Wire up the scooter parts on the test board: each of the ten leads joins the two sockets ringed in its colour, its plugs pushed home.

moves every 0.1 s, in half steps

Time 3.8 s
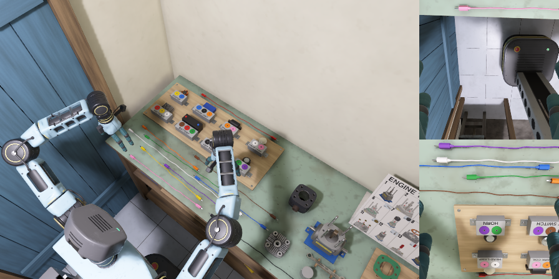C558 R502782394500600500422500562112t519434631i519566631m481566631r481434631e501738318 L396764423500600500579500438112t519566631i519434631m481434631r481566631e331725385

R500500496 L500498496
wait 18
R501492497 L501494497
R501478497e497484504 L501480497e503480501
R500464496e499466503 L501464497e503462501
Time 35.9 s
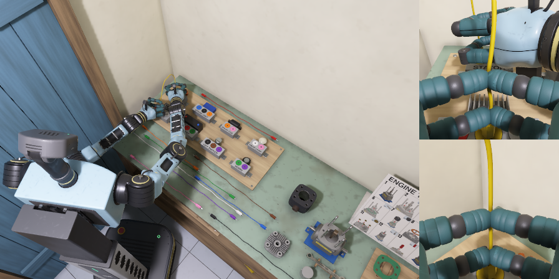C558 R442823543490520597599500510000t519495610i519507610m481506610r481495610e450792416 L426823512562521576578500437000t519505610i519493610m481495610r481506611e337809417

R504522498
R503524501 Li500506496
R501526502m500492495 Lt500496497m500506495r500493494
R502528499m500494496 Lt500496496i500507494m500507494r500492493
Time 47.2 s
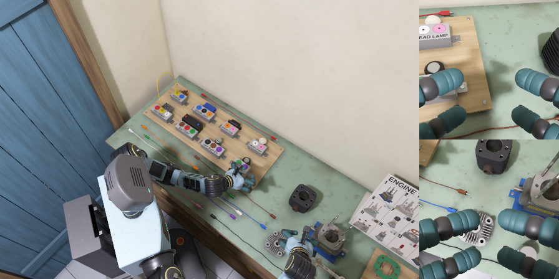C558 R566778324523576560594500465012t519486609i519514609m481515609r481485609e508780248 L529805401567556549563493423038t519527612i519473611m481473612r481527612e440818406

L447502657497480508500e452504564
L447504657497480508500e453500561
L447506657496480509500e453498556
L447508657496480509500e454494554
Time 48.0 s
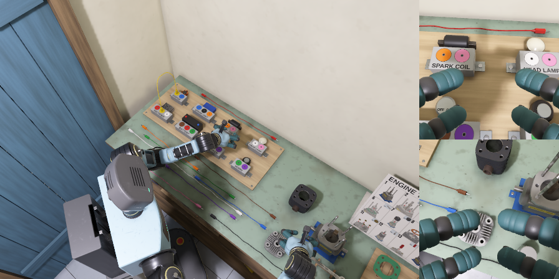C558 R566778324523576560594500465012t519486609i519514609m481515609r481485609e508780248 L512808454548565559579496439038t519527612i519473611m481473612r481527612e423818425

L447522657496480509500e469482541
L446524655496480509500e475480538
L446526655497480508500e481480537
L447528654497480508500e485478537
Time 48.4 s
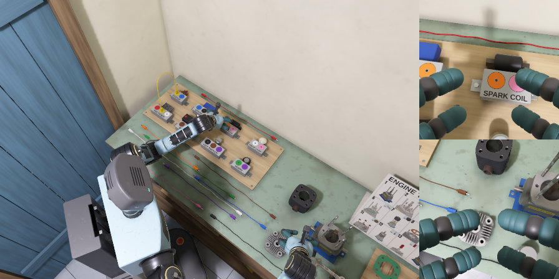C558 R566778324523576560594500465012t519486609i519514609m481515609r481485609e508780248 L503812480538569562586500448038t519527612i519473611m481473612r481527612e418814432

L447530654497480508500e493474538
L447532652497482508500e498470539
L447534652497482508500e503468539
L447538652497484506500e510464540
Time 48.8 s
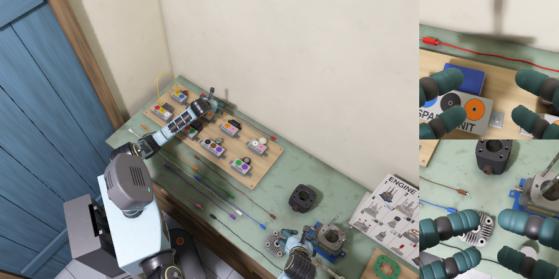C558 R566778324523576560594500465012t519486609i519514609m481515609r481485609e508780248 L494818507527572564591503458038t519527612i519473611m481473612r481527612e417810438

L449538649497484506500e517460541
L452536633498488505500
L457532617500490504500
L465528593499492503500
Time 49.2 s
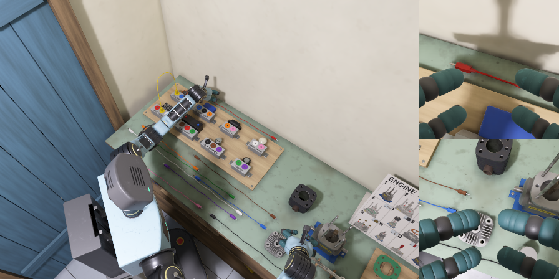C558 R566778324523576560594500465012t519486609i519514609m481515609r481485609e508780248 L487824528520574564593506464038t519527612i519473611m481473612r481527612e420803445

L473522573
L481516550500496500500
L488510533501496502500
L493504517
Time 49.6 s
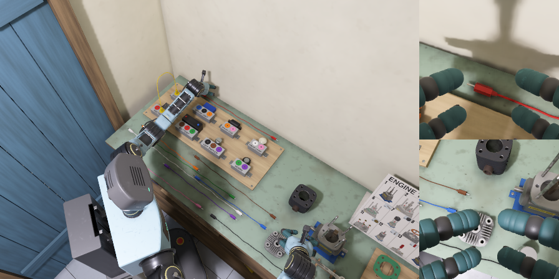C558 R566778324523577560594500465012t519486609i519514609m481515609r481485609e508780248 L482828541517575564594506467038t519527612i519473611m481473612r481527612e423799448

hold
hold
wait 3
L500500496
hold
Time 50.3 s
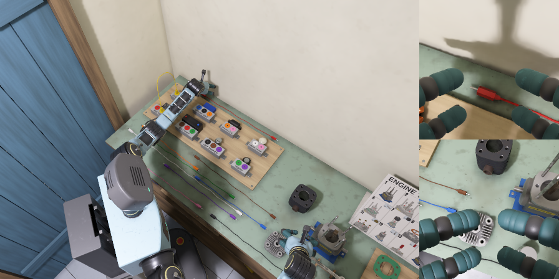C558 R566778324523577560594500465012t519486609i519514609m481515609r481485609e508780248 L482828542516574565595507468038t519527612i519473611m481473612r481527612e424798448

L500498496
hold
hold
hold
L509514504500498500500
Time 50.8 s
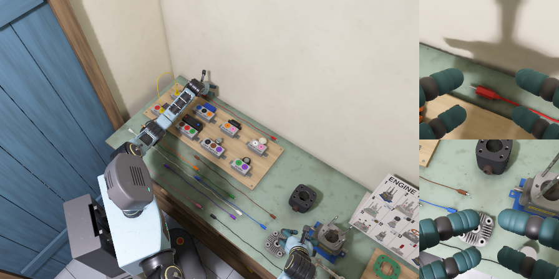C558 R566778324523577560594500465012t519486609i519514609m481515609r481485609e508780248 L482828542516574565595507468038t519527612i519473611m481473612r481527612e424798448

L521532509500494500500
L524556512500492500500
L523570510502492499500
L513568504502494499500
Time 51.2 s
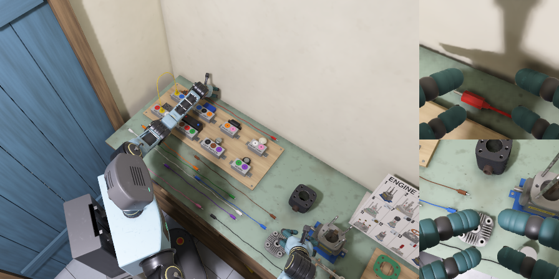C558 R567778324523577560594500465012t519486609i519514609m481515609r481485609e508780248 L486838544513574565596507472038t519527612i519473611m481473612r481527612e430796448

L505556502
L502538499
L499530498
L500520500t500502501
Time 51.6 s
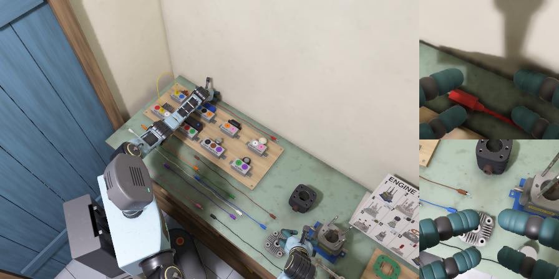C558 R566778324523576560594500465012t519486609i519514609m481515609r481485609e508780248 L487845544513574566596507473037t519526611i519473611m481473612r481527612e433796447

L497514499
Lt500503501
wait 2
Lt500491498i500510498m500510498r500490498
hold
